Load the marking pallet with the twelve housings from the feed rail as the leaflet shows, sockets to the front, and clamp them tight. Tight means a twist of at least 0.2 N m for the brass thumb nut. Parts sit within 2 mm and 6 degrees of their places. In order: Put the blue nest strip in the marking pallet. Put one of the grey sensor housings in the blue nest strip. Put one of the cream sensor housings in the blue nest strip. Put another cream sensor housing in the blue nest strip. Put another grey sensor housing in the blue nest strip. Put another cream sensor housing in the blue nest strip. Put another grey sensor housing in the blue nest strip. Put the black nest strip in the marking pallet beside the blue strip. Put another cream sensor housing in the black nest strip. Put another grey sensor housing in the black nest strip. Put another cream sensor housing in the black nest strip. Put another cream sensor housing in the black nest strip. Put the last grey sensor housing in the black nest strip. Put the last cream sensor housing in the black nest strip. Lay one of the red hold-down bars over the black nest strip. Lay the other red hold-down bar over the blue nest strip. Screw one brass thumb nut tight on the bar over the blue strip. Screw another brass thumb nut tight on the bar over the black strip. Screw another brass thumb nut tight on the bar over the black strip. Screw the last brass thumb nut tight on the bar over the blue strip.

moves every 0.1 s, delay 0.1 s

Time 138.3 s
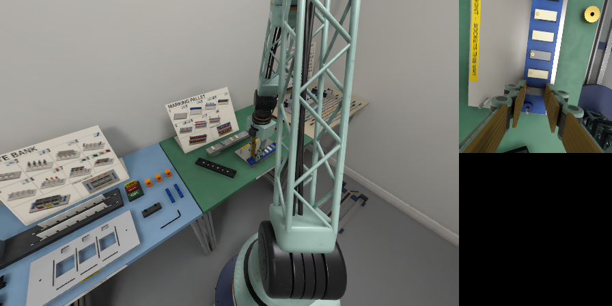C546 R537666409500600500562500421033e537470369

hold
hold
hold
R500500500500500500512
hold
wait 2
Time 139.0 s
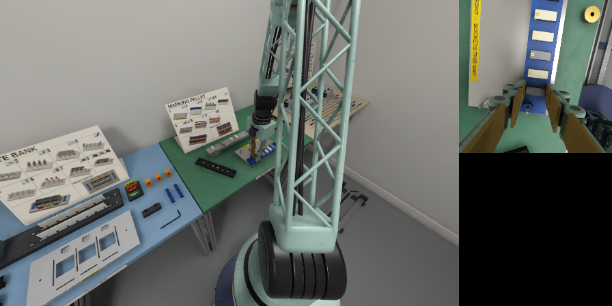C546 R537666409500600500562500421043e537470369

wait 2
R500499500
R500496500
R500488500
R500477500
R495471499500502500500
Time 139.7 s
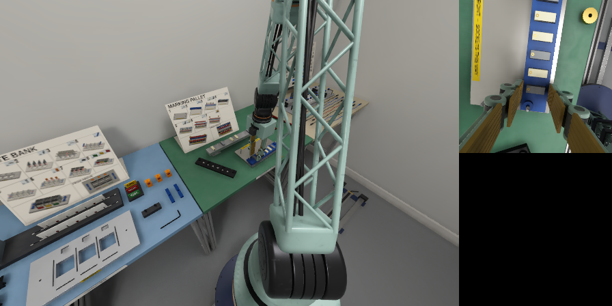C546 R537664409500600500562500421045e537469366

R485475496500508500500
R472483493499515500519
R458492490499523500500
R449498488499528500500
R445501487500529501500
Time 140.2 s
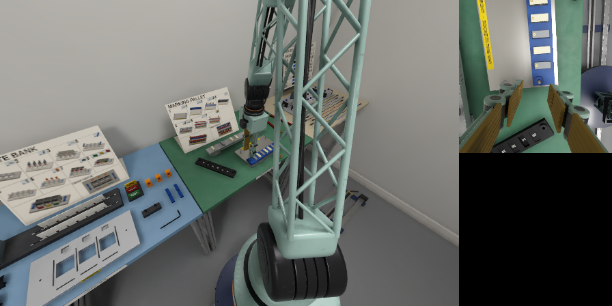C546 R524653406501600500540500408050e530462356

R444501487500530501500
R445500487500530502500
R444500487499530502500
R446500486499529503500
R448502487499527503500
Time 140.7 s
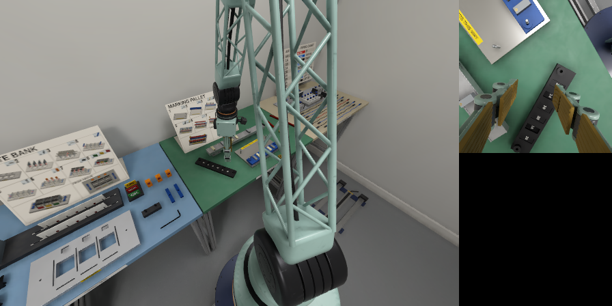C546 R495653399502600501486501401064e511461352

R456506489499524503500
R472514493499515502500
R487522497499507502500
R496524499
R499519499
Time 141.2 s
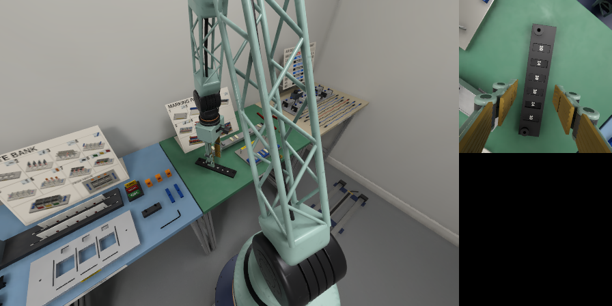C546 R480660395502600500458501409064e498465353

R500511500
hold
hold
hold
R500504500
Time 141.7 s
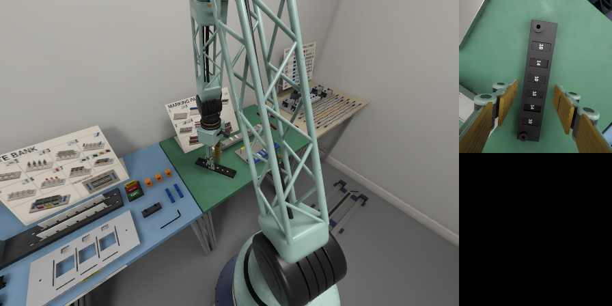C546 R480663395500600500458500409064e497468357

R500508500
R500516500
R500520500
R500518500
R500512500
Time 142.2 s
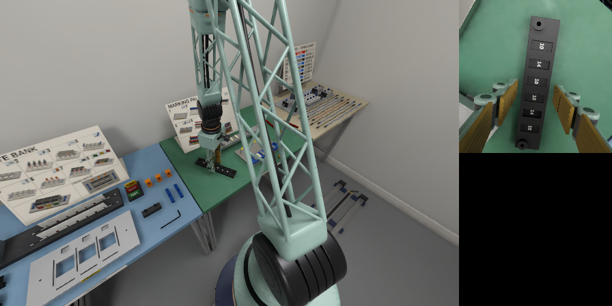C546 R480670395500600500459500409064e495472362

hold
R500502500
hold
hold
R500500500500500500472
hold
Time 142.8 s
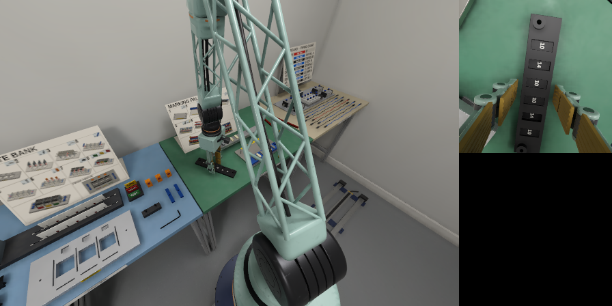C546 R480672395500600500459500409064e493475365

hold
hold
hold
hold
R500499500
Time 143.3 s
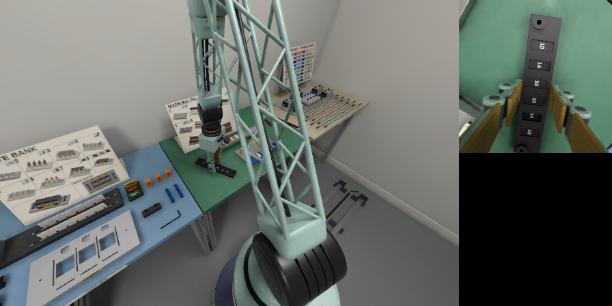C546 R480672395500600500459500409047e493474365

R500496500
R500491500
R500479500
R501467501
R508461504500496500500
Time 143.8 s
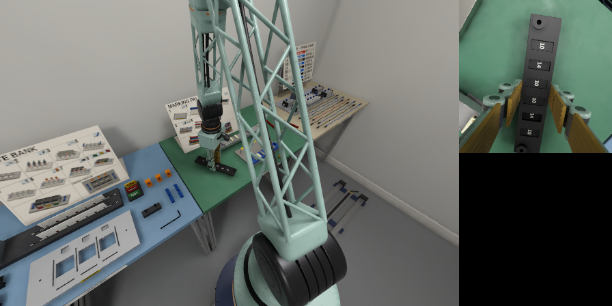C546 R480667395500600500459500409047e495472361

R517464511500491500500
R531476521499484500500
R544487530499478500500
R553496537500473499500
R556499538501472499500
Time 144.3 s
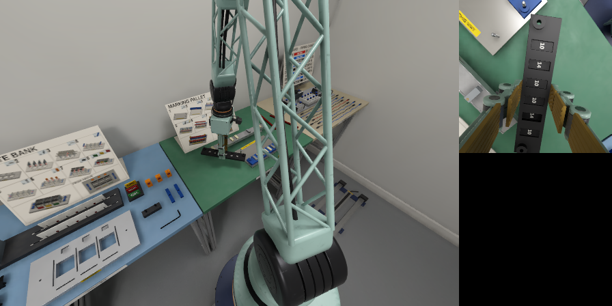C546 R494653405498600499484499401047e509463353

R557500538502471498500
R557501538502471497500
R557500538502471497500
R556501537502472497500
R552500535502474498500
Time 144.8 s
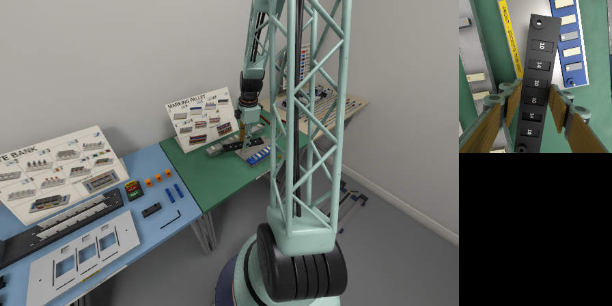C546 R523653424498600499537500407047e527467363

R545501530502477498500
R531506521502484498500
R517511511501492497500
R506513505502497497500
R501511501501499498500
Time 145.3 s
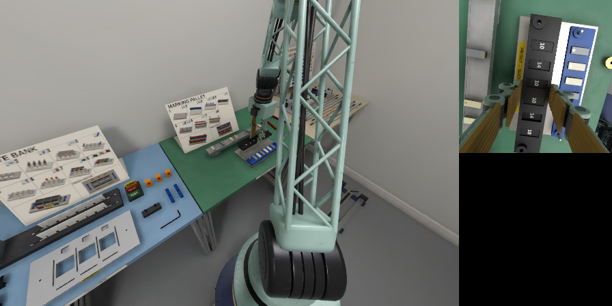C546 R540656436499600499562500422047e539472371

R499506500
R499503500
hold
hold
hold
R500500500
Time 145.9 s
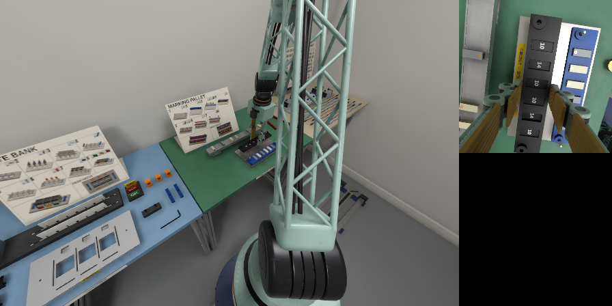C546 R540658436500600500563500422047e538474373

R500501501
R500502501
R500504500
R500505500
R500505500
R500505500
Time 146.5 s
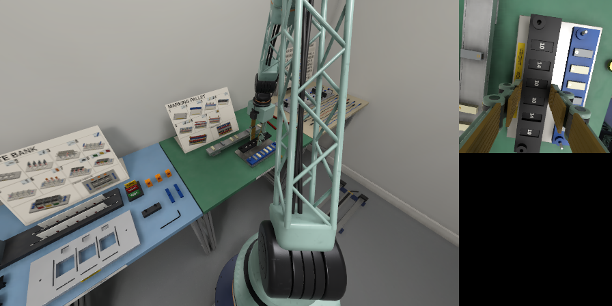C546 R540660436500600500563500422047e538475374

R500505500
R500504500
hold
R501500499
R501500500
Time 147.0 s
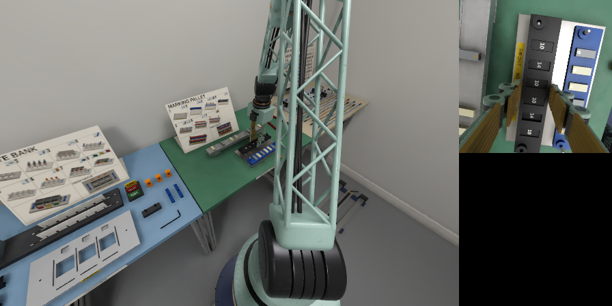C546 R540663436500600500563500422047e538476376

R500501501
R499501501
hold
R499500499
R500501499
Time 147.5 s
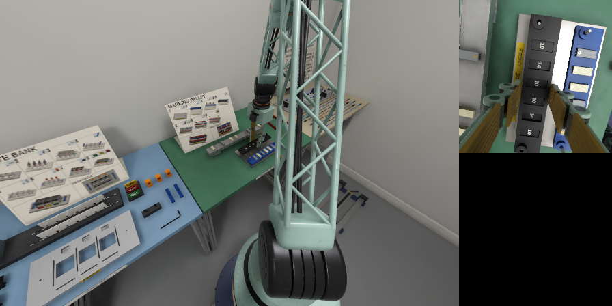C546 R540663436500600500563500422047e538477376

R500503500
R501504500
R500505500
R500505500
R500505500
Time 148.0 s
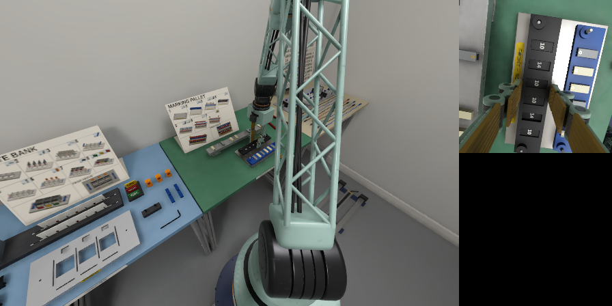C546 R540665436500600500563500422047e539478378

R500505500
R500505500
R500505500
R500505500
R500503500
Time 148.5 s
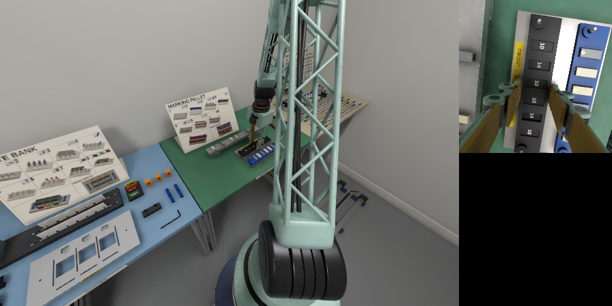C546 R540668436500600500563500422047e539480380

hold
hold
hold
R500500500500500500510
R500500500500500500508
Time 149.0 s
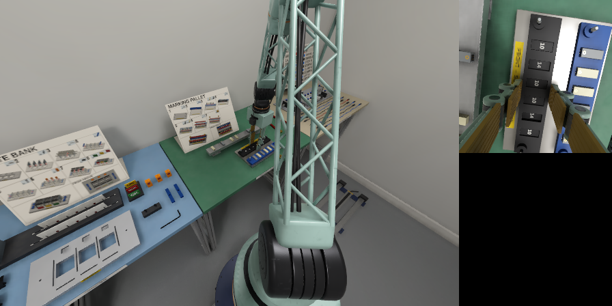C546 R540669436500600500563500422047e539480380

hold
hold
hold
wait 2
R500496500
R499490500
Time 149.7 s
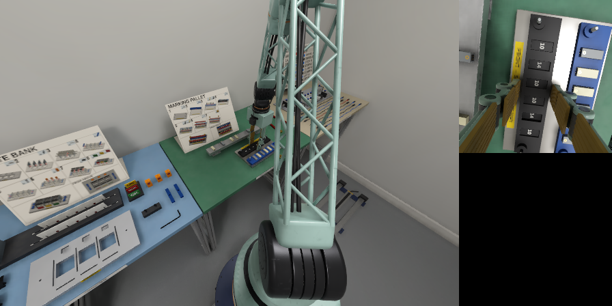C546 R540669436500600500563500422056e539480380

R497479499
R493471498
R478473496
R462480493500501500490
R446491491
